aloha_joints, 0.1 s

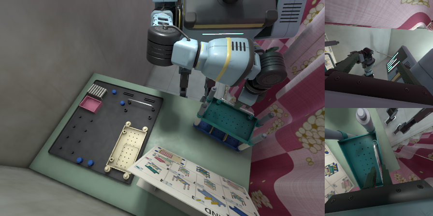R joints 136 4 -99 88 -67 85 23, 442 49 196, -2 -1 -100, -85 53 1, 16. L joints -24 4 3 143 -12 51 105, 252 223 224, 55 -24 80, -81 9 58, 110. Torso joints 428. Base. Camera 741 -231 741, -46 -4 -89, -2 100 -3
[-0.418, 0.070, 0.055, 2.503, -0.203, 0.897, 1.824, 1.00, 2.379, 0.074, -1.723, 1.535, -1.168, 1.486, 0.396, 0.15, 0.428, 0.000, 0.000, 0.000]

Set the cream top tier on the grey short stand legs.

[-0.417, 0.070, 0.053, 2.503, -0.204, 0.895, 1.824, 1.00, 2.406, 0.115, -1.720, 1.499, -1.119, 1.601, 0.334, 0.15, 0.428, 0.000, 0.000, 0.000]
